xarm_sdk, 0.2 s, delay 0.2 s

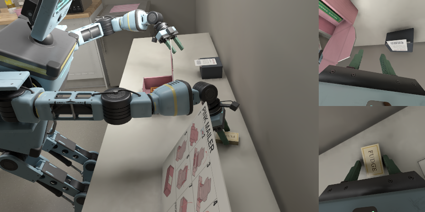R 777 -230 862, 39 -12 -91, -31 -95 -1, 65. L 655 293 1014, 48 -59 -65, 74 67 -6, 49. Base. Camera 542 -958 1537, -1 82 -57, 99 -5 -9
right.set_servo_cartesian([777.5, -230.4, 861.7, -179.6, -23.9, -18.0])
right.set_gripper_position(504)
left.set_servo_cartesian([655.4, 293.4, 1013.9, -175.1, 49.2, 135.8])
left.set_gripper_position(381)
base.move(0.0, 0.0, 0.0)

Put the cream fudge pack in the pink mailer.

right.set_servo_cartesian([777.5, -230.8, 862.2, -179.6, -23.9, -18.0])
right.set_gripper_position(458)
left.set_servo_cartesian([655.4, 293.4, 1013.9, -175.0, 49.1, 135.9])
base.move(0.0, 0.2, 0.0)
